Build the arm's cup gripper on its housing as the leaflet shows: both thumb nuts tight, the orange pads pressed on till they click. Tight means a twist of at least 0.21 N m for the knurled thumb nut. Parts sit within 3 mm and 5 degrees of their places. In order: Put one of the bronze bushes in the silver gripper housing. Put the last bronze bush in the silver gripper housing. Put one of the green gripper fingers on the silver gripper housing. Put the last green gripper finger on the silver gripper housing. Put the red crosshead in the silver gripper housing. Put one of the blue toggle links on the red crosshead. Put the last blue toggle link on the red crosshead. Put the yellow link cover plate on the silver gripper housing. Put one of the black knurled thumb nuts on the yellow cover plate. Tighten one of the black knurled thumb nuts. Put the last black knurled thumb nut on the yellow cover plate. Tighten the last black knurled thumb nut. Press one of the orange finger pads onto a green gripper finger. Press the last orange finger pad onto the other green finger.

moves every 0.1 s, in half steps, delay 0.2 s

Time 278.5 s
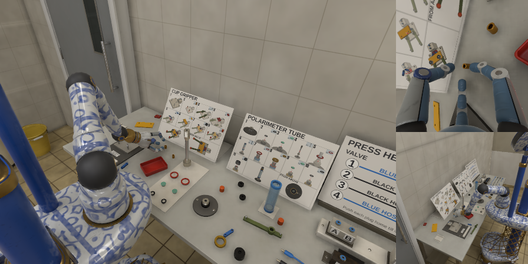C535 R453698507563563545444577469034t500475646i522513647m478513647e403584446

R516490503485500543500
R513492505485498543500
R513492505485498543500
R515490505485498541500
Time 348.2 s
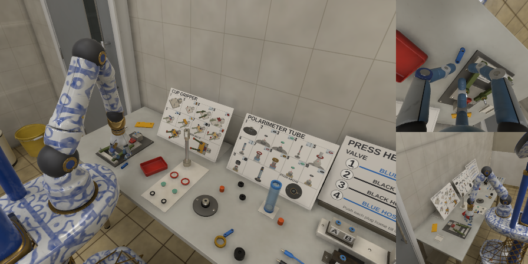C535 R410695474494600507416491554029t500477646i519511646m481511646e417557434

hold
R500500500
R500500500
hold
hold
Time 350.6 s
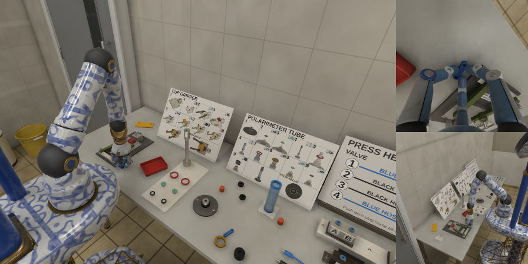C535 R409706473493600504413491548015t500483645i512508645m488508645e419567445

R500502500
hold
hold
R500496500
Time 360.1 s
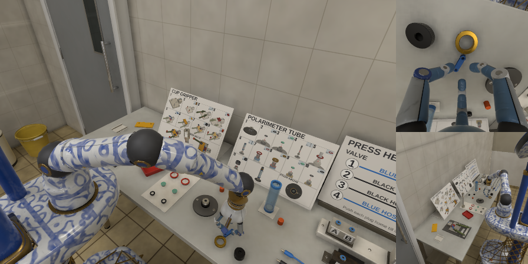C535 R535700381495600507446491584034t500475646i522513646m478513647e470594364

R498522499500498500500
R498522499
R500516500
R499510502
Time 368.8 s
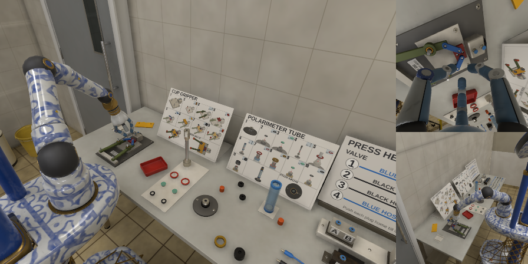C535 R408686513526596512596474498026t500479646i518510646m482511647e364575449

R506476542528552535500
R506488538525546532500
R505498527517534523500
R503502516510520514500
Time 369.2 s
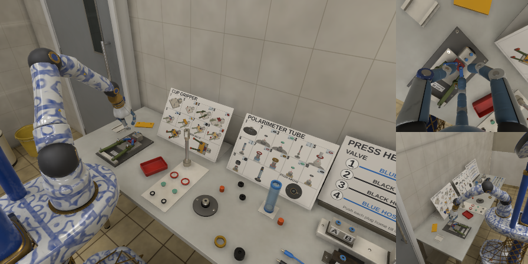C535 R408678522510596527590502457026t500479646i518510646m482511647e373569447

R502502507506508508500
hold
hold
hold
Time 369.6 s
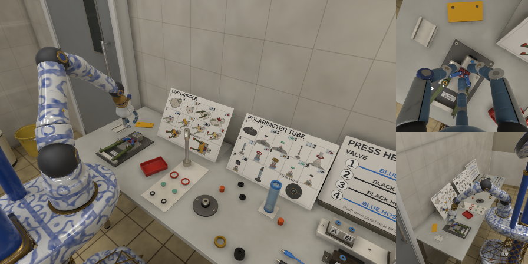C535 R409678526504594534580517443026t500479646i518510646m482511647e378568448

hold
R500500500 B505501500
B514503500
B524506500
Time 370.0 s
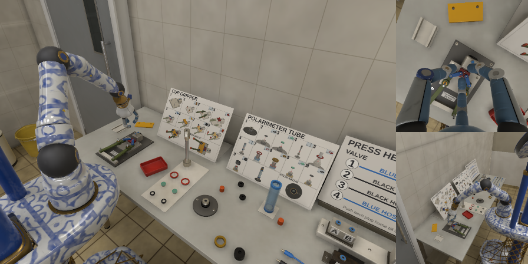C535 R409677526503594534580518443026t500479646i518510646m482511647e379568449

B531508500
B535509500
B537510500
B536510500
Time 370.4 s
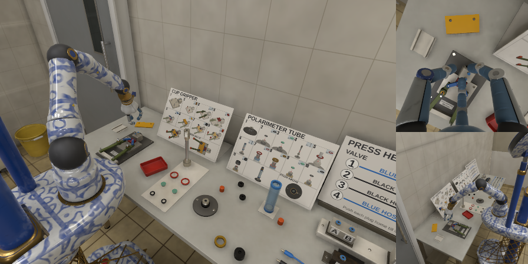C535 R413678537503594534580518443026t500479646i518510646m482511647e383568457

B531508500
B524506500
B515504500
hold
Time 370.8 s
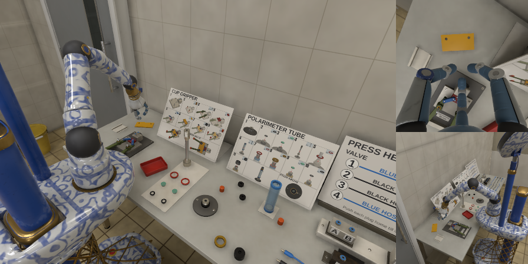C535 R419678550503594534580518443026t500479646i518510646m482511647e388568471

hold
hold
hold
hold
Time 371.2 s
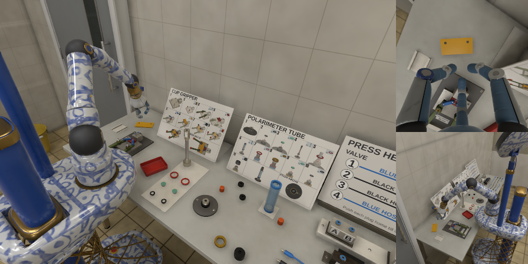C535 R420677552503594534580518443026t500479646i518510646m482511647e390568475

hold
R498498506499506502500t500498500i502501500m498501500
R498498512496516505500t500492500i506504500m493504500
R494502523490530509500t500487500i511507500m489506500
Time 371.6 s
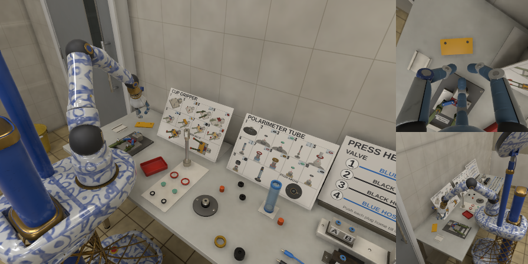C535 R420677553503594534580518443026t500479646i518510646m482511647e390568475

R493512532486544514500t500483500i515509500m485508500
R493528538486554516500t500482500i516510500m484509500
R496542537484562516500t500487500i513507500m488507500
R495552532482566515500
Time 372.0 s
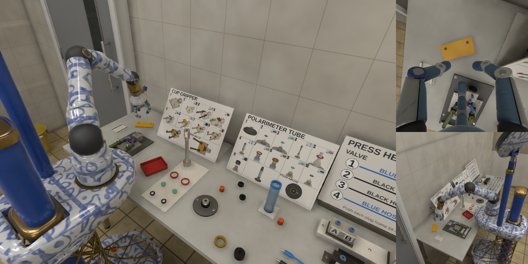C535 R419679558503597525561518423054t500464646i530517647m470517647e386575479

R494556528483566513500
R496556522484560509500
R498552516487550508500m499501500
R499540510492536506500
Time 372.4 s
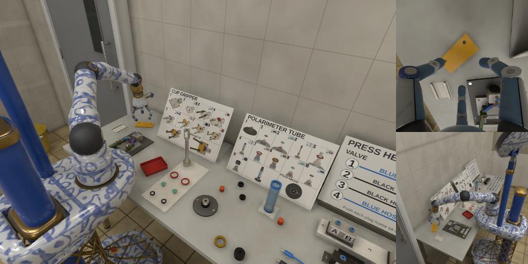C535 R418691564502599510516510402075t500455646i540523647m461522647e384593489

R501526504495522502500
R499514502
hold
hold
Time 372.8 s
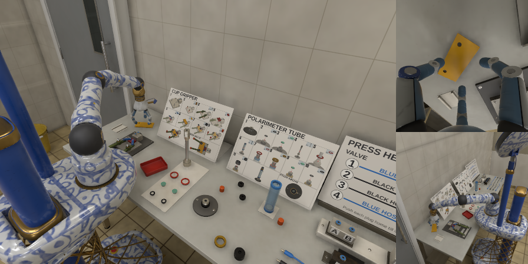C535 R417698566501600503493503400076t500454646i540523647m460523647e388605494

hold
R500500500
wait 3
R500504500
R500508500
R499516502
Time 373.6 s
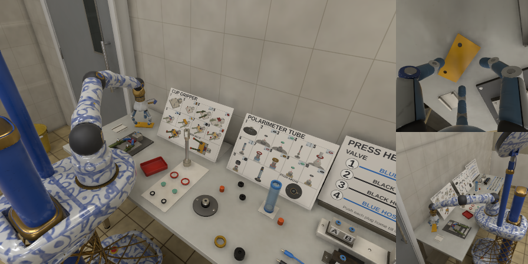C535 R417699566501600503493503400076t500454646i540523647m460523647e388606494

R497522501
R497524501499500502500
R499522502
R502516501
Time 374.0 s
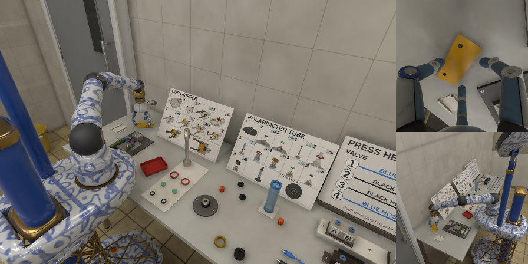C535 R417702566501600503493503400076t500454646i540523647m460523647e388608495

R500508500
R500504500
hold
hold
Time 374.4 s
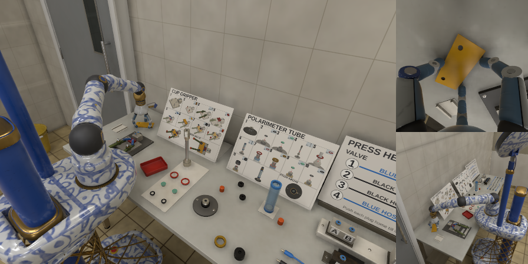C535 R417706566500600503493503400076t500454646i540523647m460523647e389610496

hold
Rt500505500i495497500m505497500
R500502500t500511500i490495500m510494500
Rt500512500i489494500m510494500
R500504500t500498500i490494500m510494500
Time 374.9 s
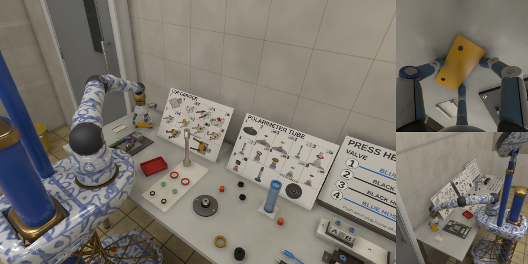C535 R417706567500600503493503400069t500457647i537521647m463522647e389611496

Rt500505499i494496499m506495498
R500506500t500510498i489492497m512492496
Rt500516496i485491494m515491494
hold
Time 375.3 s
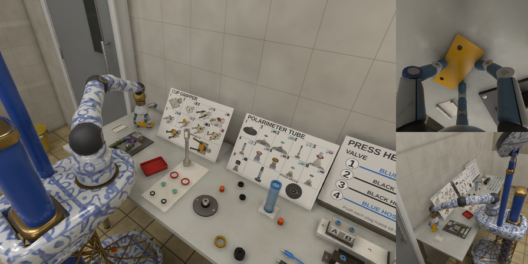C535 R417706567500600503493503400057t500460646i530519647m471518646e389610496

Rm510491496
Ri494491497
Rm505491497
R499500497
R499496497
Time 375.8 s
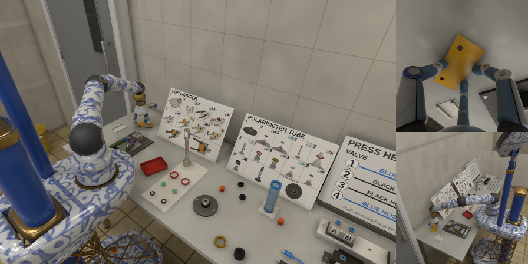C535 R417706567500600504493504400046t500461646i520519644m480518644e389610496

R500490500
R500484500
R500484500
R500488500
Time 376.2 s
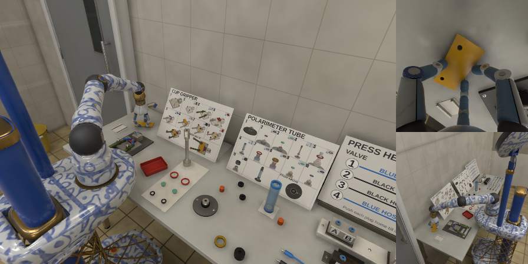C535 R417705566500600503493503400046t500461646i520518644m480518644e389610496

hold
hold
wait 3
R499494497503496499500
R498486495504488499500
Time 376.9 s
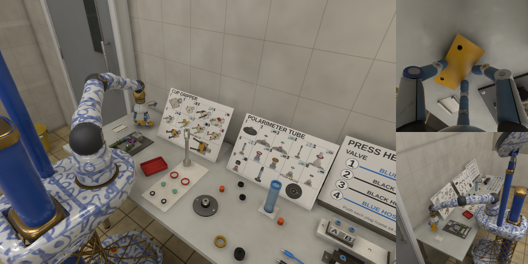C535 R417703566500600503493503400046t500461646i520518644m480518644e389608495

R496472488510474497500e476460485
R491462482513460494500
R484452473518448491500
R482448466520438490500
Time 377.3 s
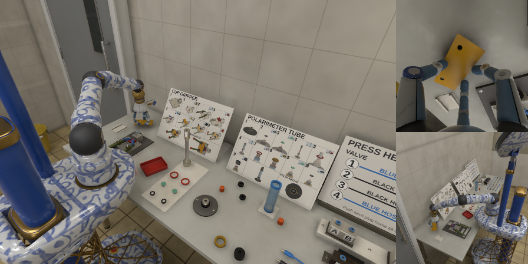C535 R417700565500600507503507400046t500461646i520518644m480518644e386604494

R480448459520432486500
R479452457519432483500
R478456454517432481500
R481458451516432480500
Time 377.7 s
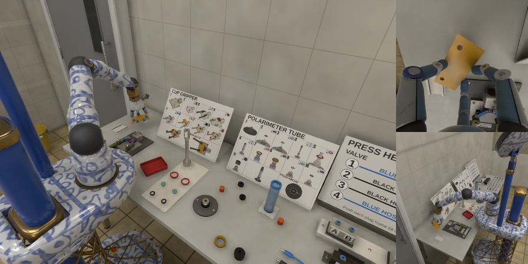C535 R413689559502597522546519413046t500461646i520518644m481518644e382584484

R481464447509430480500
R484472443502430477500
R487480440495430477500
R488486438490432480500
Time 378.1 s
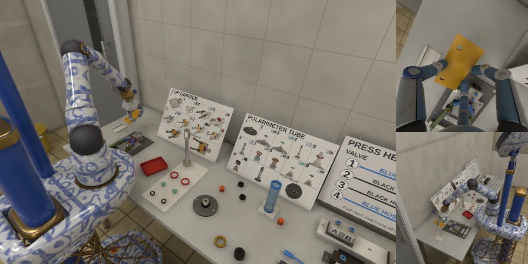C535 R408680547501594535588516456046t500461646i520518644m481518644e388563469

R490494439485432482500
R493502440481432483500
R498508440476432485500
R499512438472432488500
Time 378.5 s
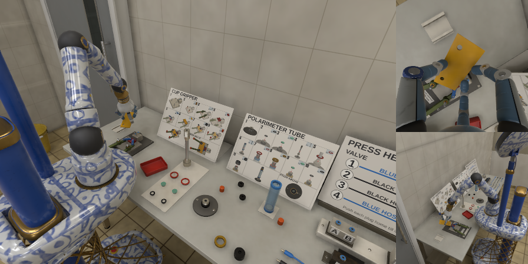C535 R405677536499595530600502499046t500461646i520518644m481518644e391558464

R498516440474432491500e503502503
R498522444475432493500
R500528451478438496500
R501530462481446500500
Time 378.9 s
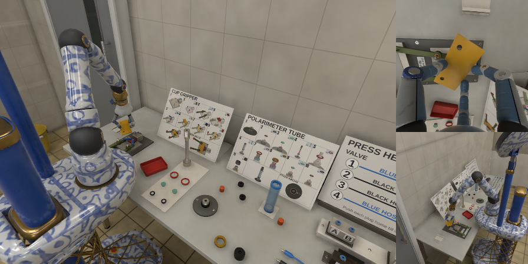C535 R405680521498599511584496554046t500461646i520518644m481518644e393557463

R500528475485462499500
R501522485492478499500
R500512494496490501500
R501506498
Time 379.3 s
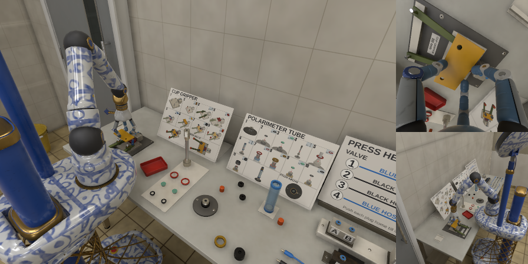C535 R405686513497600499562502578046t500461646i520518644m481518644e395559466

hold
hold
hold
hold
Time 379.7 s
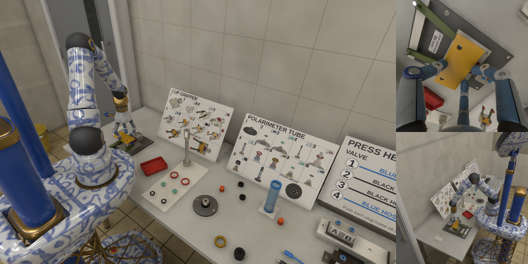C535 R405688513497600497558504581046t500461646i520518644m481518644e396560468

hold
R500502500
R501504498
R503508499502502501500
R502512501
R502514501499502502500
R500514500499502502500
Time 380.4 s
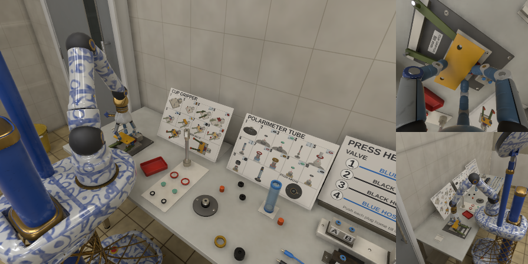C535 R405689513497600498559504581046t500461646i520518644m481518644e396561469

R501514498
R501512498
R500508500
hold
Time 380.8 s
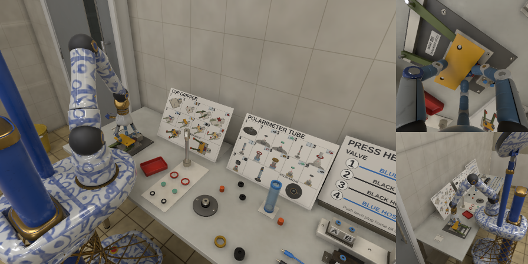C535 R405693512496600497560504580046t500461646i520518644m481518644e397562471

hold
hold
R500510500t500514497i497494498m503495498
R500520500t500507499i504499501m496499501
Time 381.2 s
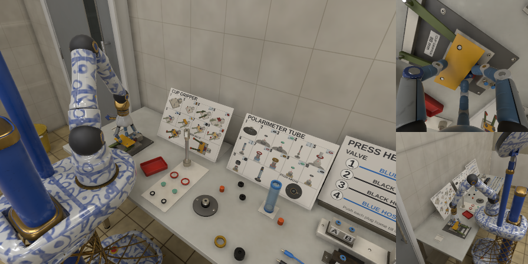C535 R405693513496600497560504580046t500461646i520518644m481518644e397563471

R500516500t500499500i512503502m487503502
Rt500497500i515505503m484505503
Rt500496500i515504502m484505502
Rt500496500i509501501m490501501
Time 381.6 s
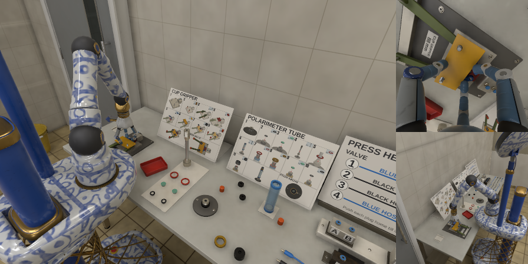C535 R405696513496600497560504580053t500461646i526519645m475519645e397564473

R500498500t500497500i504499500m496499500
R500494500
R500486500m501499500
R504472499503498499500t500501500
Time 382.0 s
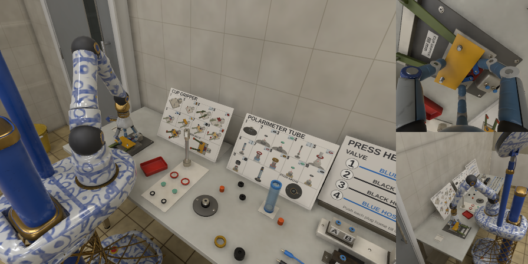C535 R405696513496600497560504580070t500457646i537521647m463522647e397564473

R510456497507496498500
R522438491514492496500
R536422487521488495500
R556412479529484491500
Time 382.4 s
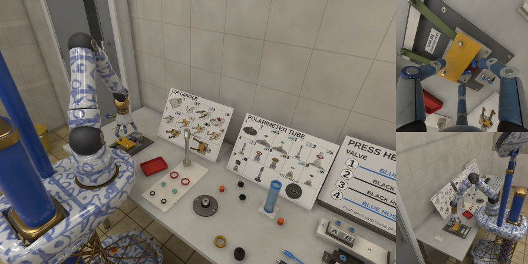C535 R407687512498600503557499582069t500458646i537521647m464521647e398557465

R571410474532482486500
R580412471527484482500
R587418471521486482500
R583432476512488483500
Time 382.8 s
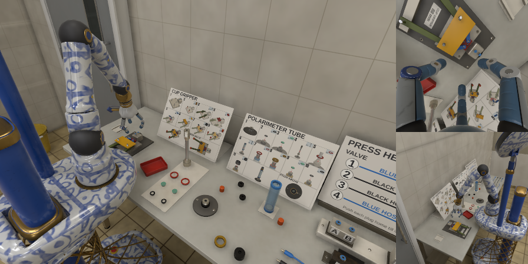C535 R422667508505597525546475586069t500458646i537521647m464521647e405545442

R573448479505492487500
R553470487501494492500
R534486493499496496500
R518494498
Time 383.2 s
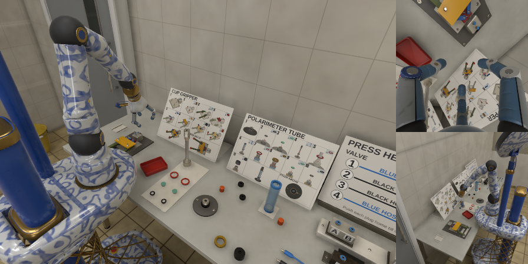C535 R436656503511594532537466586069t500458646i537521647m464521647e408541429

hold
hold
hold
hold
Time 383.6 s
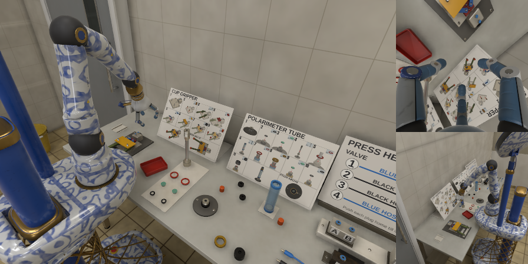C535 R439655503512594532536466587069t500458646i537521647m464521647e409541427

hold
B498495500
B493486500
B488477500
B485470500
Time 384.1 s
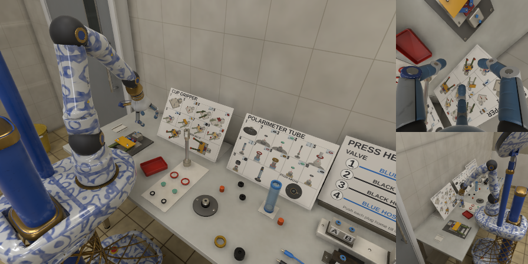C535 R439655503512594532536466587069t500458646i537521647m464521647e409541427

B483465500
B481462500
B481462500
B482466500
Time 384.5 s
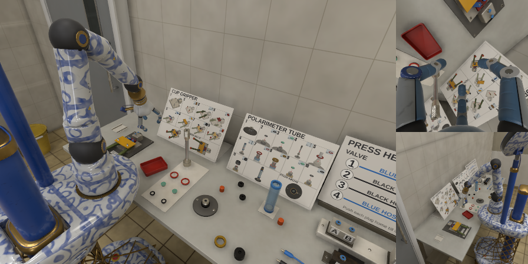C535 R445655490512594532536466587069t500458646i537521647m464521647e415541415

B486472500
B490480500
B495490500
hold
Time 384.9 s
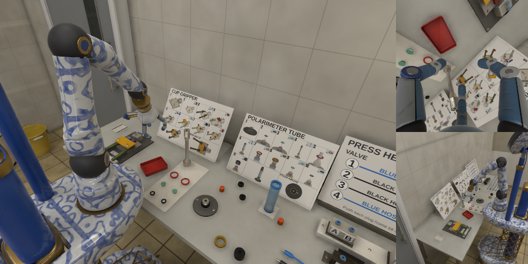C535 R453655474512594532536466587069t500458646i537521647m464521647e423541398

hold
hold
hold
hold
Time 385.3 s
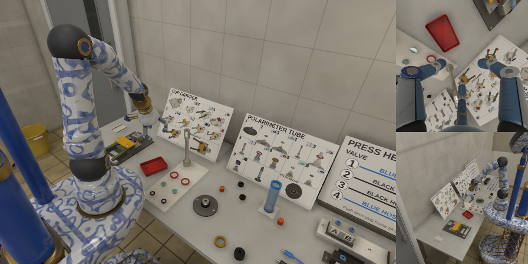C535 R453655473512594532536466587069t500458646i537521647m464521647e423541397

R510498495t500501500i499499500m501499500
R526498486498500499500t500506500i494496500m506497500
R549498470494498498500t500512500i490494500m510494500
R570498459493498495500t500503500i499499500m502499500
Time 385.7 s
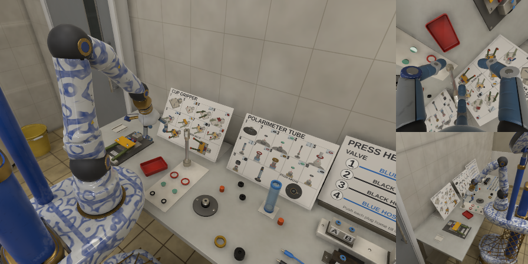C535 R455655472512594532536466587068t500458646i536521647m464521647e424541397

R590500449490498492500t500509498i489494497m512493497
R603502443489498490500t500502500i498499500m502499500
R608506445489500488500t500505499i492496498m507496498
R610510447489500488500t500516495i481489492m519489492
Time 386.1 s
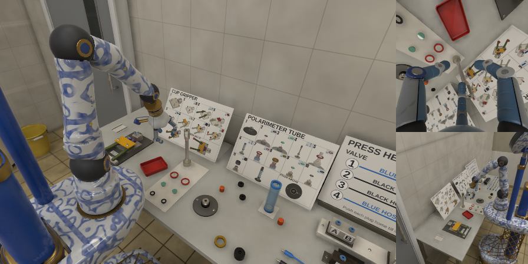C535 R468655464514595528533469589053t500465646i530517646m471517646e426541396

R612518459491502488500t500499500i500500501m500500501
R614526470493502489500t500508498i490494497m510494497
R615538479494502492500t500492504i510506505m489506505
R613548485496502492500t500496502
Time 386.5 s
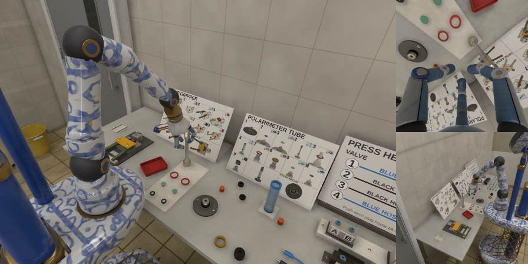C535 R495657453522595521531473591028t500475644i518510643m483510643e434544406

R610556488499502491500m491505503
R606560487497500490500i504502501
R605562484495498496500e588558539
R605566484492498504500
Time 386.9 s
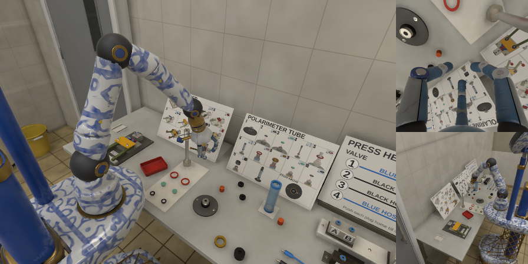C535 R516666450526595518531474592041t500471646i525514647m475514647e447550415

R605568484487498512500
R603568483484496522500
R592566486484496526500
R576564489486498527500
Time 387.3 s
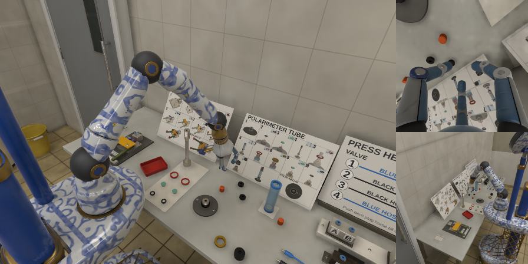C535 R539680446522597512530482594044t500470646i526515647m474515647e466565424

R551552493488498521500
R529538495493498514500
R514520496
R504508499
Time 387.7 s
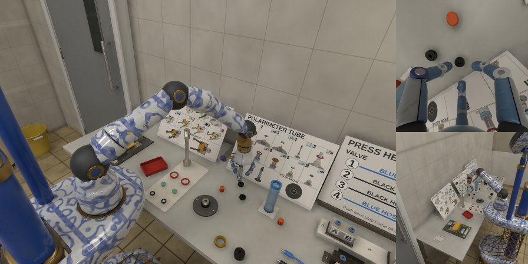C535 R555693443502600501530498595044t500470646i526515647m474515647e484590427

hold
R499500502
hold
hold
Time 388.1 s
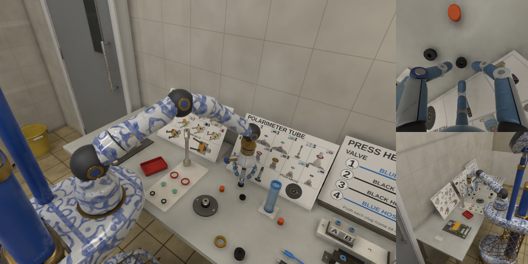C535 R556696443500600500530500596044t500470646i526515647m474515647e487594427

hold
R500504500
R499508497
R499514497
R497518497
R497524497
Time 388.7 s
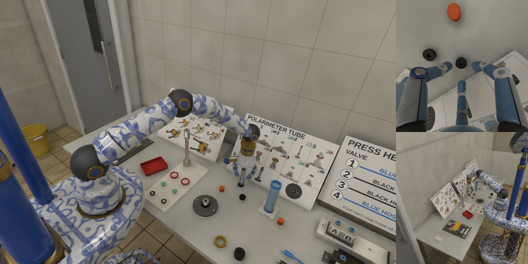C535 R556697443500600500529500596044t500470646i526515647m474515647e487595427

R499526497
R500524500
R500520500
R500514500
